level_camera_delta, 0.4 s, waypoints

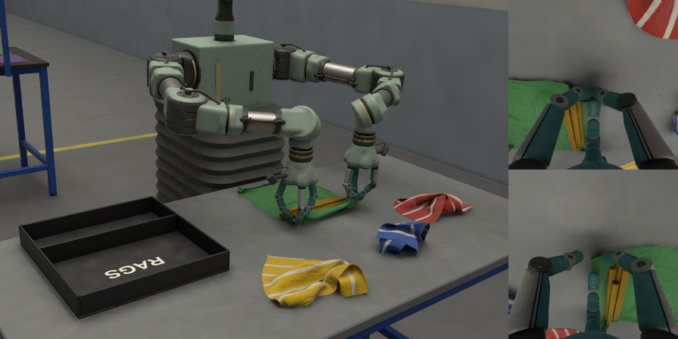R 133 620 1387, 0 100 0, -11 0 99, 33, tips 0 -26 146, 21 12 146, -21 12 146. L 309 616 1523, -1 100 0, 92 1 -40, 1, tips 0 6 147, 5 -8 147, -9 -5 141. Base. Camera 655, 1 34 94, 100 -4 0

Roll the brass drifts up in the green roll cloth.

R503513503500500500482t500507498i491495497m508495497 L500500500500500499523t500474482i470522472m520511486 B500499500
